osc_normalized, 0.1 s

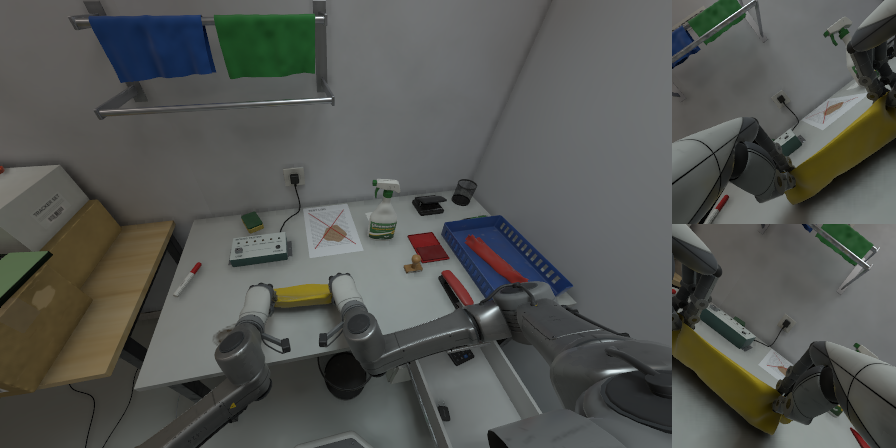R 532 -94 799, 48 2 -88, 87 4 48, 0, tips 17 42 135, 25 54 136, 7 54 136, -11 51 132. L 540 94 798, 47 -7 -88, -87 12 -48, 0, tips 17 -42 134, 25 -53 136, 7 -53 135, -11 -51 132. Base. Head -11 43. Camera 135 -17 1456, 72 -15 -68, -20 -98 0

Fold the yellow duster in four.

[-0.011, 0.003, -0.011, 0.011, -0.014, -0.001, 1.00, 0.000, 0.000, 0.000, 0.000, 0.000, 0.000, 0.000, 0.000, 0.000, 0.000, 0.000, 0.000, -0.011, 0.000, -0.006, -0.004, -0.012, -0.014, 1.00, 0.000, 0.000, 0.000, 0.000, 0.000, 0.000, 0.000, 0.000, 0.000, 0.000, 0.000, 0.000, 0.000, 0.000, 0.000, 0.000, 0.000]
